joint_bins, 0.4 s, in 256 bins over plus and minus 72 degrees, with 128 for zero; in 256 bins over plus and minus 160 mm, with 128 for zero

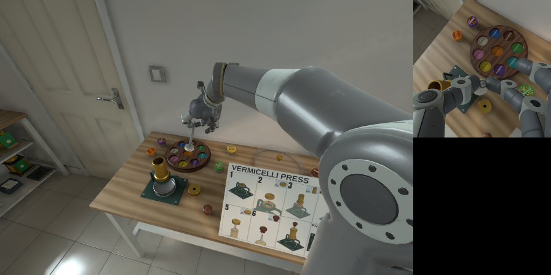R joints -3 5 22 98 3 53 64, 589 308 331, 37 44 -82, 51 -83 -22, 6, tips 0 -15 175, 30 58 179, 0 14 176, -30 58 180. Torso joints 622. Base. Camera 25 170 723, 77 12 -62, 15 -99 0

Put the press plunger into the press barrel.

123 126 135 131 142 126 120 0 128 128 128 128 128 128 128 128 128 128 128 128 128 128 128 128
